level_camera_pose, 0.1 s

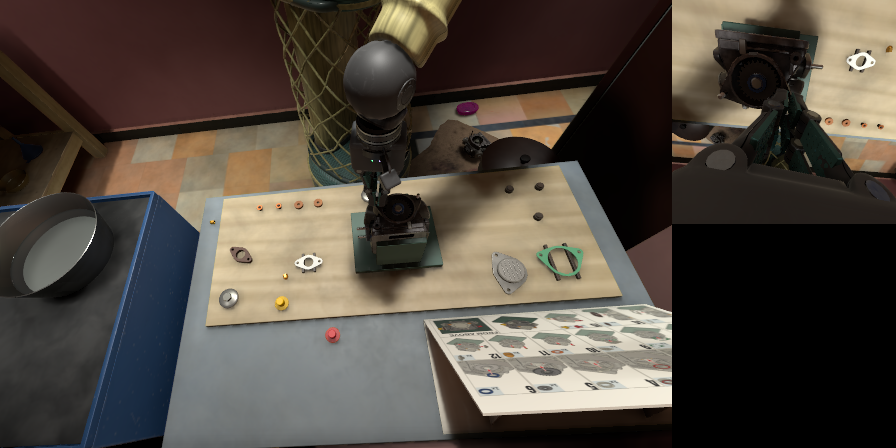R 26 489 333, 0 100 0, -99 0 14, 4. Camera 670, -9 87 48, 99 10 0
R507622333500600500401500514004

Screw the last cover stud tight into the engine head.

R507622333500600500407500537000
